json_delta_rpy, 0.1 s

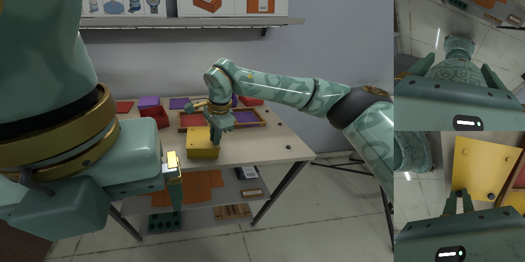R 521 -155 82, -1 0 -100, 99 15 -1, 15. L 281 51 227, 0 0 -100, 0 -100 0, 110. Base. Head -13 40. Camera 195 -19 416, 74 -17 -65, -22 -98 0

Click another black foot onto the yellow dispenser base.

{"right": {"position": {"x": -0.3, "y": 0.4, "z": -1.3}, "rotation": {"roll": -0.3, "pitch": -0.2, "yaw": -3.5}, "grip": 0.06}}
